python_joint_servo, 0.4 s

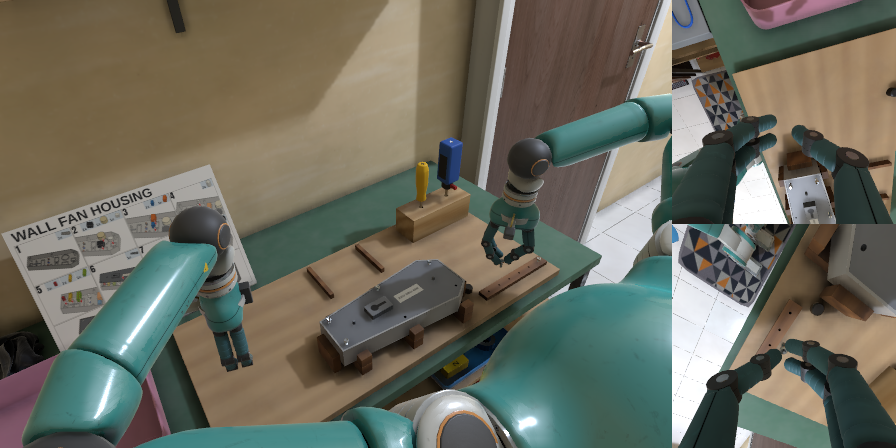R joints 128 92 -92 138 103 -78 36, 369 -228 104, 3 2 -100, 82 57 4, 2, tips 0 -11 145, 12 9 147, -12 7 146. L joints 147 102 -107 119 -69 90 26, 415 337 174, 0 0 -100, 95 -30 0, 16, tips 0 17 146, 12 -16 147, -12 -15 146. Torso joints 380. Base. Camera -51 397 736, 70 -38 -60, -53 -85 -7
right.servo_j([2.228, 1.597, -1.602, 2.406, 1.798, -1.359, 0.634])
right.gripper.move(0.002)
right.move_thumb(0.000, -0.011, 0.145)
right.move_index(0.012, 0.009, 0.147)
right.move_middle(-0.012, 0.007, 0.146)
left.servo_j([2.567, 1.775, -1.871, 2.081, -1.210, 1.574, 0.462])
left.gripper.move(0.016)
left.move_thumb(0.000, 0.017, 0.146)
left.move_index(0.012, -0.016, 0.147)
left.move_middle(-0.012, -0.015, 0.146)
torso.move(0.380)
base.move(0.000, 0.000, 0.000)

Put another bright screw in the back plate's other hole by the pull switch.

right.servo_j([2.318, 1.286, -1.564, 2.316, 1.869, -1.352, 0.866])
right.gripper.move(0.001)
right.move_thumb(0.000, -0.010, 0.145)
right.move_middle(-0.012, 0.008, 0.146)
left.servo_j([2.564, 1.775, -1.873, 2.081, -1.211, 1.571, 0.462])
left.gripper.move(0.017)
left.move_middle(-0.012, -0.016, 0.146)
